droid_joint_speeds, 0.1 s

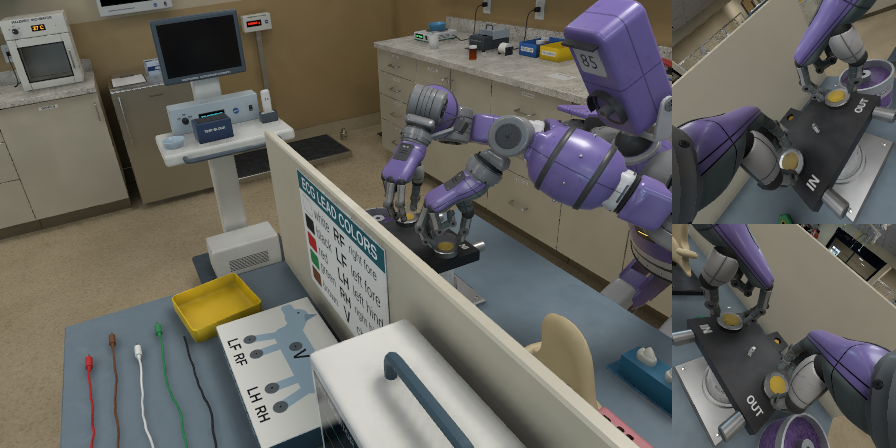R joints 136 31 -71 81 -99 82 -157, 629 -80 168, 1 0 -100, 89 46 1, 34, tips 15 22 124, 25 71 126, 6 71 125, -10 42 56. L joints 141 30 -78 82 82 -80 31, 624 64 170, 2 1 -100, -92 40 -1, 34, tips 15 -21 124, 25 -70 126, 6 -71 125, -10 -43 56. Torso joints 300. Base. Camera 1083 816 679, -28 -84 -47, -93 36 -10

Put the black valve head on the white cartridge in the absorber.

[-0.02, -0.02, -0.01, -0.03, -0.01, -0.02, -0.01, 0.80, 0.000, 0.000, 0.000, 0.000, 0.000, 0.000, 0.000, 0.000, 0.000, 0.000, 0.013, -0.011, 0.00, -0.01, 0.00, -0.01, 0.00, 0.00, -0.01, 0.80, 0.000, 0.000, 0.000, 0.000, 0.000, 0.000, 0.000, 0.000, 0.000, 0.000, 0.000, 0.000, 0.000, 0.000, 0.000, 0.00]
